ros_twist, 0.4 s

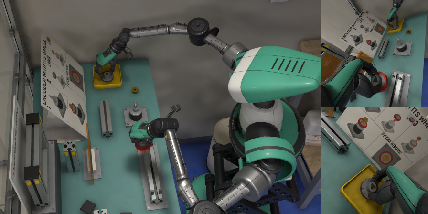R 661 -407 35, 0 0 -100, 91 42 0, 24, tips 15 25 124, 24 65 126, 6 64 125, -10 42 59, -21 40 54. L 469 48 163, 0 0 -100, -86 50 0, 25, tips 15 -25 125, 24 -65 126, 6 -65 126, -10 -42 59, -22 -41 53. Base. Camera 437 942 1502, -2 -62 -78, -100 -2 4

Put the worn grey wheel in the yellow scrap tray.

right_twist: {linear: {x: 0.001, y: 0.000, z: -0.015}, angular: {x: 0.00, y: 0.00, z: 0.00}}
right_gripper: {position: 0.009}
right_thumb: {thumb_x: 0.000, thumb_y: 0.003, thumb_z: 0.000}
right_index: {index_x: 0.002, index_y: 0.003, index_z: 0.001}
right_middle: {middle_x: 0.000, middle_y: 0.003, middle_z: -0.001}
right_ring: {ring_x: 0.002, ring_y: -0.003, ring_z: 0.006}
right_little: {little_x: 0.001, little_y: -0.001, little_z: 0.003}
left_twist: {linear: {x: 0.000, y: 0.000, z: 0.000}, angular: {x: 0.00, y: 0.00, z: 0.00}}
left_gripper: {position: 0.010}
left_thumb: {thumb_x: 0.002, thumb_y: -0.005, thumb_z: -0.001}
left_index: {index_x: 0.000, index_y: -0.003, index_z: 0.000}
left_middle: {middle_x: 0.000, middle_y: 0.000, middle_z: 0.000}
left_ring: {ring_x: 0.000, ring_y: 0.001, ring_z: 0.006}
left_little: {little_x: 0.002, little_y: 0.002, little_z: 0.004}
cmd_vel: {linear: {x: 0.000, y: 0.000}, angular: {z: 0.000}}
